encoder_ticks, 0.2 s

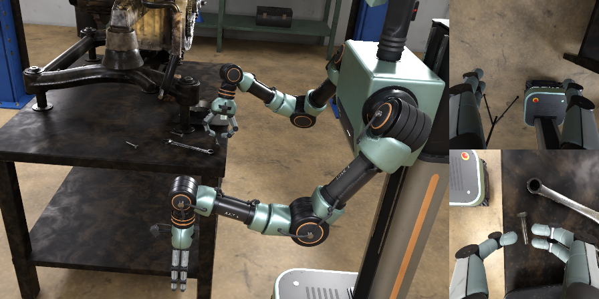R joints 15 29 109 48 -110 12, 487 -298 767, 13 27 -95, 99 6 15, 20, tips 0 -19 129, 12 19 130, -12 19 130. L joints 25 0 81 0 -105 90, 545 238 652, 0 0 -100, 0 -100 0, 126, tips 0 75 145, 12 -74 147, -12 -74 147. Torso joints 563. Camera 441 1117 1517, 1 -87 -49, -100 -5 6
2221,2383,3283,2598,799,2186,20,0,-19,129,12,19,130,-12,19,130,2328,2049,2967,2048,849,3072,126,0,75,145,12,-74,147,-12,-74,147,563

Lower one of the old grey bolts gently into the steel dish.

2214,2360,3274,2568,808,2176,14,0,-15,127,12,17,129,-12,17,129,2327,2049,2967,2048,850,3072,126,0,75,145,12,-74,147,-12,-74,147,563
